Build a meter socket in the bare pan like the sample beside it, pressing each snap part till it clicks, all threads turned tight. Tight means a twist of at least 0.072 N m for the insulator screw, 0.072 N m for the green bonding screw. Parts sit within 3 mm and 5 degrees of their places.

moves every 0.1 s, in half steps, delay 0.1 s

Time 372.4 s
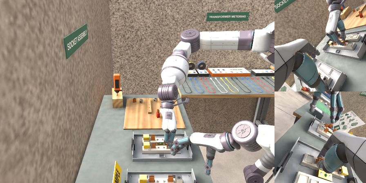C524 R536674477498600494485494401000t518547652i525569654m509556579e579575599 L550657427469595507580529448119t521514652i530370654m506370654e659573330

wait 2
R494522501
R494514501
R494506499
R494500501
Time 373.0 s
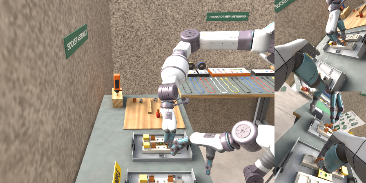C524 R536674477498600494485494401000t518547652i525569654m509556579e579574600 L550657427469595507580529448119t521514652i530370654m506370654e659573330

R494500501
hold
hold
hold
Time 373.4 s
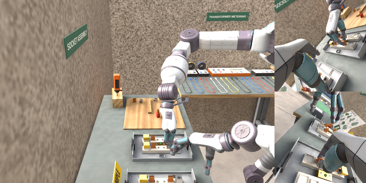C524 R536673477498600495485495401000t518547652i525569654m509556579e579574600 L549656427469595507580529448119t521514652i530370654m506370654e659573330

hold
R494500501t503518493i503483493
R494498501t499500500i500499500e500492498
R494494501t500499500i500501500
R494488501
R498482500t500500499i500500499
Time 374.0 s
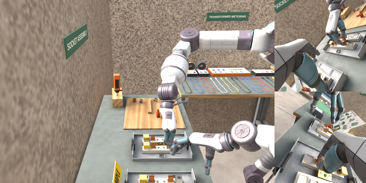C524 R535672477498600495485495401000t518545653i524571655m509556579e579573599 L549656427469595507580529448119t521514652i530370654m506370654e659572330

R500474500i500500499
R501454504500504500500t500495500i499504500m500500501
R498442511500508500500t502493500i499507500m500501504e504448513
R488450537500520500500t502494501i499506501m500499508
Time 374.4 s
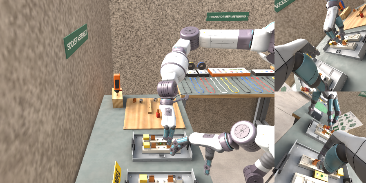C524 R535667477498600495484494401000t518544652i524572654m509556579e579570601 L549657427470595507580529448119t521514652i530370654m506370654e659573330

R481474566500532498500t502497501m500496507
R475492586500540498500m500498508e526440544
R473498588500542498500t501500500m499502504e528444542
R473500588500540498500m499502505e528462542
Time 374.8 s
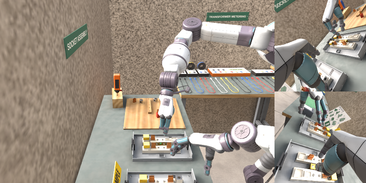C524 R531660490497600495462494408007t520538653i523578655m509553589e584554609 L549657427469595507580529448119t521514652i530370654m506370654e659573330

R475502588500540498500m500500503e532486551
R475502588500540498500m500500502e535508561
R473500588500542500500m500499501e540522566
R473500588500542500500m500500501
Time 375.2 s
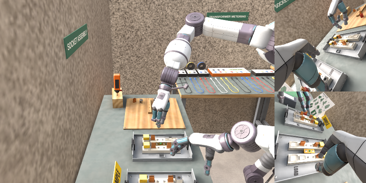C524 R527660505497600495441495419008t521538653i523578655m509555592e589553618 L549657427470595507580529448119t521514652i530370654m506370654e659573330

R473500588500542500500
R473502586502540498500
R475502586502540498500e534520545
R475500586500540500500e533514539
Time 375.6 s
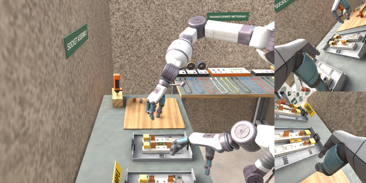C524 R521661523497600496421495439008t521538653i523578655m509554593e597559630 L549657427470595507580529448119t521514652i530370654m506370654e659573330

R475502586500542500500
R473498586500540500500
R475500588502540498500
R475502588502540498500e525508524
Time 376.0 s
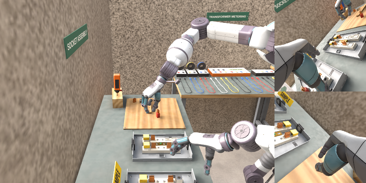C524 R516660540497600497407496464008t521538653i523578655m509554593e604562638 L549657427469595507580529448119t521514652i530370654m506370654e659573330

R473500586502542500500e522504520
R473500586500542500500e519504517
R473500588500540500500e517506515
R475500588502540498500
